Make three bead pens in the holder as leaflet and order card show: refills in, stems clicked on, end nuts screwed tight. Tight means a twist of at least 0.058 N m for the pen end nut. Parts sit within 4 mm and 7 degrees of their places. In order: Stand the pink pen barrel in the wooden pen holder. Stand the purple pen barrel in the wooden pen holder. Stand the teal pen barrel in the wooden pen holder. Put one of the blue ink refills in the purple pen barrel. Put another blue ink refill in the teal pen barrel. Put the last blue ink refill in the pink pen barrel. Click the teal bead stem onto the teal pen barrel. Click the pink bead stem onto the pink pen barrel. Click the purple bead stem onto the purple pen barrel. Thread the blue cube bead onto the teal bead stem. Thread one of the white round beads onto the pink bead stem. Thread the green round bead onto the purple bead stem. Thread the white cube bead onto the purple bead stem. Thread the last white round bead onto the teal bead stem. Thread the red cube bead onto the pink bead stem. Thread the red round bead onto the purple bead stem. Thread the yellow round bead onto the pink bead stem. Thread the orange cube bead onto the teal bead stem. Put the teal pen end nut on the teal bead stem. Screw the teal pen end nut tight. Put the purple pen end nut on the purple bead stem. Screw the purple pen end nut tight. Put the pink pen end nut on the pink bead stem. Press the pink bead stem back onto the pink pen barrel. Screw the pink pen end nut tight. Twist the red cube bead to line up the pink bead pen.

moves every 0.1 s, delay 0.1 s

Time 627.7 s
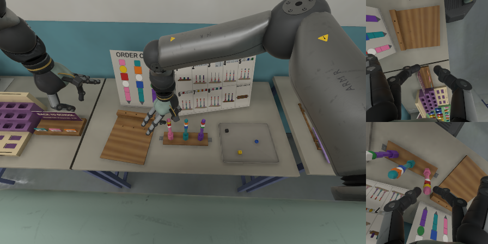C559 R483641338500600500418500443024t500478645i523603629m500520647r477602630e549538320 L410607332500600500467500406027t500523644i523400631m500478646r477398629e367524274 E502559

R501499499500495500500
R502499499
hold
hold
hold
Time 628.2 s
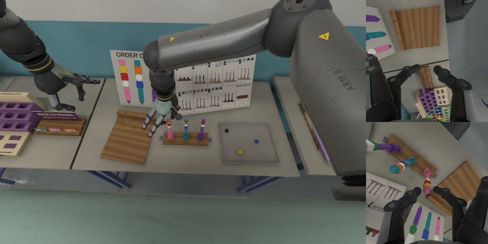C559 R483641338500600500423500436024t500478645i523603629m500520647r477602629e549537319 L410607332500600500467500406027t500523644i523400631m500478646r477398629e367524275 E502559

Rt500505500m500496500
Rt500506500m500494500
R500499498t500506500m500494500
Rt500506500m500494500
Rt500504499i500499501m500495498r500499501
Ri500496504m500494497r500496504
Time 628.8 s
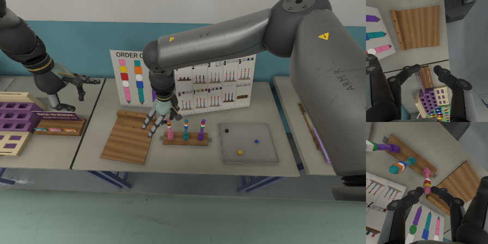C559 R483641337500600500423500436013t500484646i523603629m500515647r477602629e549537319 L410607332500600500467500406027t500523644i523400631m500478646r477398629e367524275 E502559

Rt500505498i500495505m500492497r500495505
Rm500493498
hold
Ri500498502r500498501
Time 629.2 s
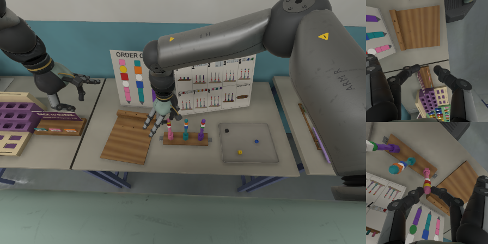C559 R483641337500600500423500436011t500485645i523598633m500514647r477597634e549537319 L410607332500600500467500406027t500523644i523400631m500478646r477398629e367524274 E502559

hold
Rr500497502
Rr500496503
hold
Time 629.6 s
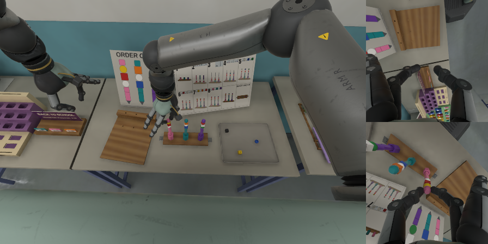C559 R483641337500600500423500436011t500485645i523596635m500514647r477595635e549537319 L410607332500600500467500406027t500523644i523400631m500478646r477398629e367524275 E502559

hold
Rt500508497m500489496
Rt500512495i500499500m500482492r500497502
R502500499500504500500t500514494i500497502m500479491r500495503
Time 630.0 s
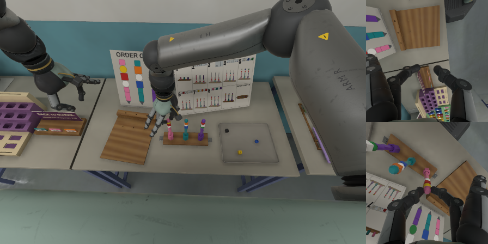C559 R483641337500600500423500436011t500485645i523595636m500514647r477591638e549537319 L410607332500600500467500406027t500523644i523400631m500478646r477398629e367524274 E502559

R503501500500512500500i500497502r500494504
R503501500500518500500i500499501r500494504e501505501
R502500500500519500500r500495503
R501500499500515500500i500501499r500497501
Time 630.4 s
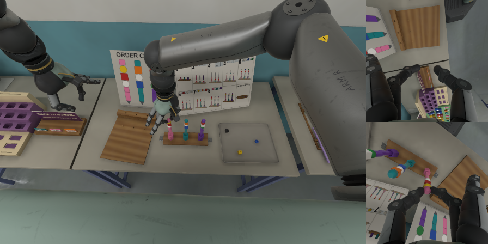C559 R484641338500600500416500446009t500486645i523589640m500513646r477587641e550538320 L410607332500600500467500406027t500523644i523400631m500478646r477398629e367524275 E502559

hold
Rr500498501
R501500499i500497502r500496502
Ri500495503
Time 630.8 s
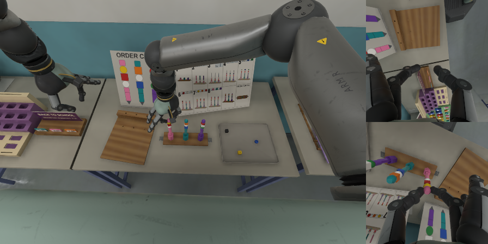C559 R484642338500600500408500461009t500486645i523589640m500513646r477582643e550540320 L410608332500600500467500406027t500523644i523400631m500478646r477398629e367524275 E502559

hold
R502500499501501500500
hold
R501500499500500500500
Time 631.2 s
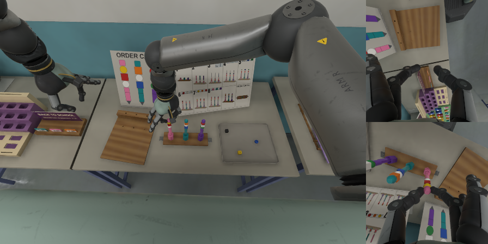C559 R484642338500600500408500462009t500486645i523584642m500513646r477579645e550540320 L410608332500600500467500406027t500523644i523400631m500478646r477398629e367524275 E502559

hold
R501500499500502500500i500498501r500499500
R501500498500506499500
R500500498500510499500
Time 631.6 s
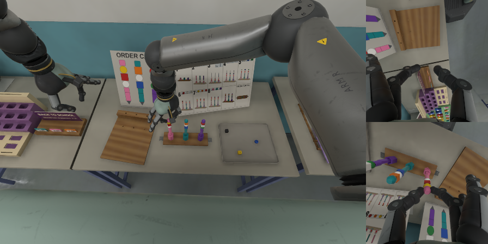C559 R484642338500600500407500463009t500486645i523584643m500513646r477578645e550540320 L410608332500600500467500406027t500523644i523400631m500478646r477398629e367524275 E502559

R500500499500511500500
R501500499500510500500
R502500499501510500500
R501500499501511500500
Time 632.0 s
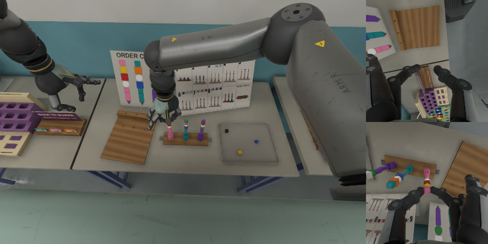C559 R483642338500600500402500478009t500486645i523583643m500513646r477578645e550542320 L410608332500600500467500406027t500523644i523400631m500478646r477398629e367524275 E502559

R501500499500511500500
R501500499500510500500e496498499
R501500499500511500500e496493499
R501500499500511499500
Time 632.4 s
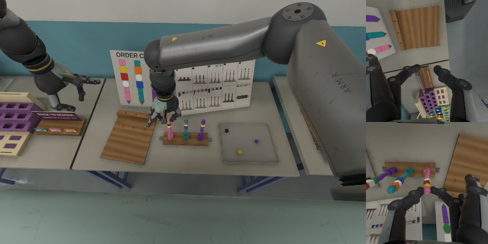C559 R483641338500600500400500492009t500486645i523583643m500513646r477578645e551541320 L409607332500600500467500406027t500523644i523400631m500478646r477398629e367524275 E502559

R501500499500510499500
R501500499500510500500
R502500500500511500500e499501500
R502500499500511500500
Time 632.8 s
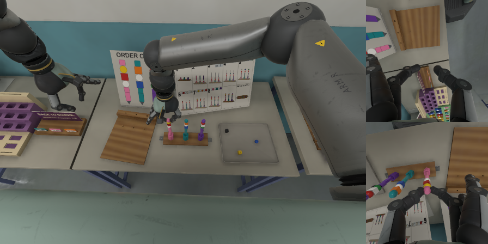C559 R483641338500600500400500510009t500486645i523583643m500513646r477578645e550541320 L410607332500600500467500406027t500523644i523400631m500478646r477398629e367524275 E502559

R501500499500510500500
R501500499500510500500
R501500499500511500500e499501500
R501500499500511500500e496495499
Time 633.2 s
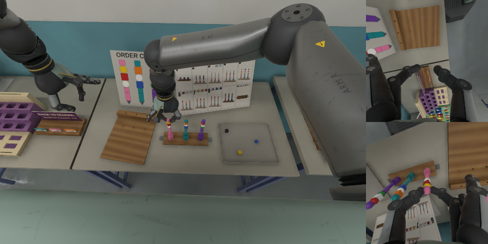C559 R483641338500600500403500525009t500486645i523583643m500513646r477578645e551542320 L410607332500600500467500406027t500523644i523400631m500478646r477398629e367524275 E502559

R501500499501510500500
R501500499501510499500
R501500499500511499500
R501500499500511500500
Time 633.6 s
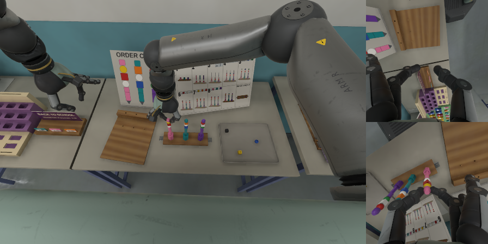C559 R483641338500600501408500538009t500486645i523583643m500513646r477578645e550541320 L410607332500600500467500406027t500523644i523400631m500478646r477398629e367524275 E502559

R502500499500510500500e499502500
R502500499500510500500
R501500499500510500500
R501500499500511500500e498501500
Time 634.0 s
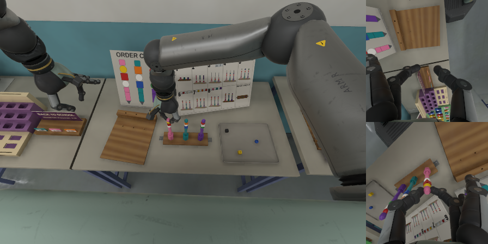C559 R483641338500600500416500554009t500486645i523583643m500513646r477578645e550541320 L410607332500600500467500406027t500523644i523400631m500478646r477398629e367524275 E502559

R501500499500511500500e496494499
R501500499500508500500
hold
R501499499500501500500
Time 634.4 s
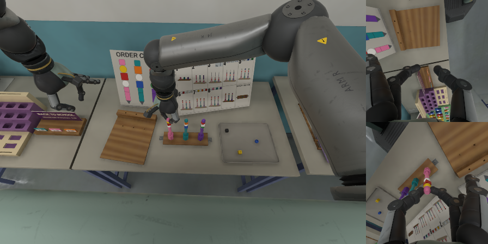C559 R483641338500600500424500564009t500486645i523583643m500513646r477578645e550540320 L410607332500600500467500406027t500523644i523400631m500478646r477398629e367524275 E502559

hold
hold
R501500499500504500500
R501500499500509500500
R502500499500511500500e499500500
